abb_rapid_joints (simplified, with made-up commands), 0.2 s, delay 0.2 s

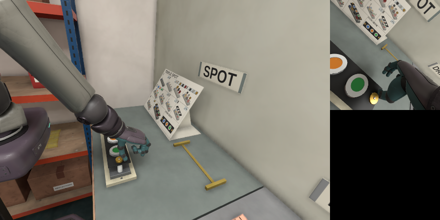R joints 64 36 47 137 12 -14 -52, 412 -60 90, 0 0 -100, 99 17 0, 47, tips 14 19 124, 24 80 125, 6 80 125, -10 40 66, -22 39 60. Torso joints 701. Base. Camera 319 -479 472, 40 81 -43, 91 -40 7
MoveAbsJ [64.2,35.7,47.0,136.6,11.7,-13.6,-51.9], v10, fine, tool0;
g_MoveTo 46.6;
Set_thumb [14.0,18.6,124.1];
Set_index [24.0,80.1,125.2];
Set_middle [6.1,80.2,125.2];
Set_ring [-9.8,40.1,66.1];
Set_little [-21.5,38.7,59.6];
Set_torso [700.6];
Set_base [0.0,0.0,0.0];

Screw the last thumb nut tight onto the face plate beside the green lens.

MoveAbsJ [64.6,35.8,47.0,136.6,11.1,-13.3,-51.9], v10, fine, tool0;
g_MoveTo 59.5;
Set_thumb [12.9,5.4,124.5];
Set_index [24.0,80.6,125.2];
Set_middle [6.1,81.0,124.9];
Set_ring [-9.9,40.1,65.7];
Set_little [-21.3,38.6,59.7];
Set_base [0.1,0.0,0.0];
